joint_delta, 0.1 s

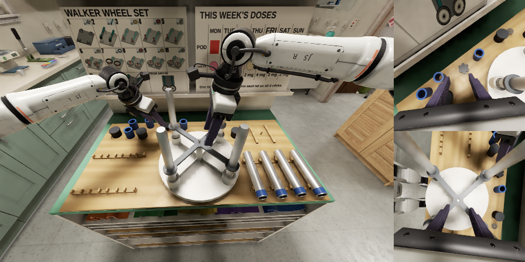R joints 104 28 -95 94 -75 81 -21, 474 -57 166, 3 18 -98, 100 -7 2, 60. L joints 87 34 -89 77 -98 64 13, 646 157 88, 36 -22 -91, -51 -86 0, 58. Torso joints 380. Base. Head -3 44. Camera 152 -3 493, 72 -4 -69, -5 -100 0

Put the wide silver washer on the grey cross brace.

R507593488538501464503500 L490461494474486489521500 B500500500 E500499
